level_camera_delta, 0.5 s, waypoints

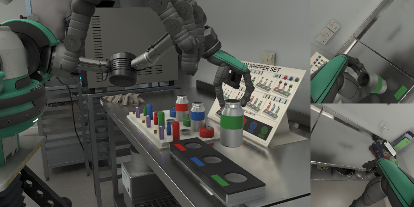R -27 28 287, -1 100 0, 99 1 -13, 96, tips 15 -12 123, 21 106 124, 4 106 125, -13 107 122, -28 104 102. L 193 189 741, -1 100 0, -100 -1 -7, 36, tips 15 -21 124, 24 -72 125, 6 -71 125, -10 -43 56, -22 -42 51. Base. Camera 426, -1 25 97, 100 3 0

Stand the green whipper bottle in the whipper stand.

R500500500 L506565469500500499486t503465488i498519495m500517494r500501500l500500500 B500500500
